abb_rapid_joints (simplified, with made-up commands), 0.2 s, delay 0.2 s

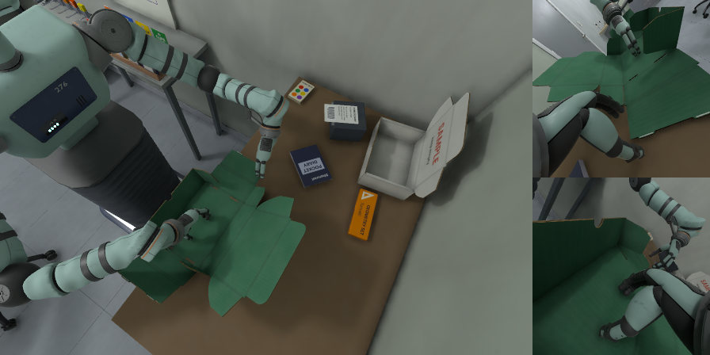R joints 63 39 -50 91 100 -71 -22, 527 -37 794, 14 2 -99, -1 100 2, 61, tips 10 2 104, 18 76 105, 3 75 105. L joints 47 36 -6 77 104 -103 -21, 586 236 808, 2 -7 -100, -36 93 -8, 60, tips 13 -3 104, 18 -76 105, 3 -76 105. Torso joints 178. Base. Camera 806 -107 1574, -22 37 -90, 85 53 1
T_ROB_R: MoveAbsJ [62.7,39.2,-50.4,91.1,100.2,-71.1,-22.3], v10, fine, tool0;
T_ROB_R: g_MoveTo 61.2;
T_ROB_R: Set_thumb [10.2,1.9,103.8];
T_ROB_R: Set_index [18.1,75.8,105.0];
T_ROB_R: Set_middle [3.4,75.5,105.1];
T_ROB_L: MoveAbsJ [46.9,35.6,-5.5,77.5,103.9,-103.0,-20.6], v10, fine, tool0;
T_ROB_L: g_MoveTo 60.3;
T_ROB_L: Set_thumb [12.7,-3.0,104.4];
T_ROB_L: Set_index [18.0,-75.7,105.1];
T_ROB_L: Set_middle [3.2,-76.0,105.3];
Set_torso [178.0];
Set_base [0.0,0.0,0.0];

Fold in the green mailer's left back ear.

T_ROB_R: MoveAbsJ [61.9,38.9,-50.3,90.3,100.0,-70.4,-23.6], v30, fine, tool0;
T_ROB_R: g_MoveTo 58.4;
T_ROB_R: Set_thumb [12.2,3.7,104.2];
T_ROB_R: Set_index [18.1,73.9,105.2];
T_ROB_R: Set_middle [3.4,75.7,105.1];
T_ROB_L: MoveAbsJ [58.8,31.6,-6.2,57.2,95.0,-95.6,-27.2], v500, fine, tool0;
T_ROB_L: g_MoveTo 60.7;
T_ROB_L: Set_thumb [12.8,-2.5,104.3];
T_ROB_L: Set_index [18.1,-76.1,105.8];
T_ROB_L: Set_middle [3.2,-76.2,105.3];
Set_base [0.0,0.1,0.0];
